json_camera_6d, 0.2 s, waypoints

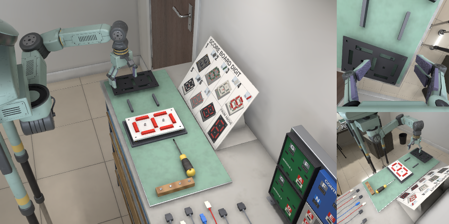R -200 -145 1672, 0 75 66, -78 41 -46, 105. Base. Camera 1115, 0 -74 -67
{"arm": {"position": [-0.200, -0.145, 1.672], "rotation": [0.622, 0.516, -0.589, -0.783, 0.414, -0.464], "gripper": 0.105}, "base": [0.000, 0.000, 0.000]}

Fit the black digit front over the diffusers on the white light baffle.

{"arm": {"position": [-0.219, -0.165, 1.707], "rotation": [0.406, 0.611, -0.679, -0.914, 0.273, -0.300], "gripper": 0.105}, "base": [0.000, 0.000, 0.000]}
